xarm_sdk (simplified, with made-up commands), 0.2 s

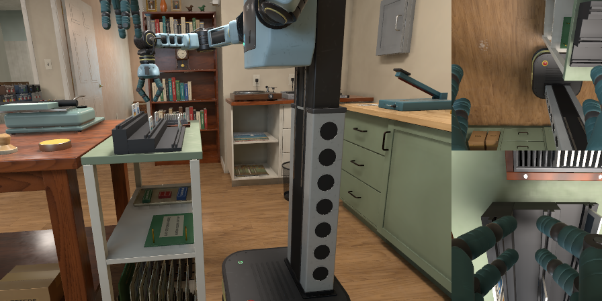R 471 -265 931, -2 0 -100, -100 -2 2, 17, tips 19 -16 131, 19 17 131, -19 16 131, -19 -16 131. L 438 269 1114, 0 0 -100, 0 -100 0, 112, tips 19 66 131, 19 -66 131, -19 -66 131, -19 66 131. Base. Camera 293 964 1005, -9 -97 -24, -99 10 -2
right.set_servo_cartesian([470.6, -264.5, 931.4, 179.1, 0.0, -88.9])
right.set_gripper_position(126)
right.move_thumb(18.8, -16.2, 130.6)
right.move_index(18.6, 16.6, 131.1)
right.move_middle(-18.6, 16.1, 131.2)
right.move_ring(-18.6, -16.4, 131.1)
left.set_servo_cartesian([438.2, 269.1, 1113.8, -179.9, 0.1, 0.0])
left.set_gripper_position(850)
left.move_thumb(18.6, 66.1, 131.0)
left.move_index(18.6, -66.1, 131.1)
left.move_middle(-18.6, -66.1, 131.1)
left.move_ring(-18.6, 66.1, 131.0)
base.move(0.0, 0.0, 0.0)

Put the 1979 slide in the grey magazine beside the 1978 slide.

right.set_servo_cartesian([495.4, -208.2, 950.8, 179.6, 0.1, -89.3])
right.set_gripper_position(128)
right.move_thumb(18.8, -17.0, 130.7)
right.move_index(18.6, 17.3, 131.0)
right.move_middle(-18.6, 16.2, 131.2)
right.move_ring(-18.6, -16.4, 131.5)
left.set_servo_cartesian([438.2, 269.0, 1113.9, -180.0, 0.1, 0.0])
base.move(-0.1, -0.1, 0.0)
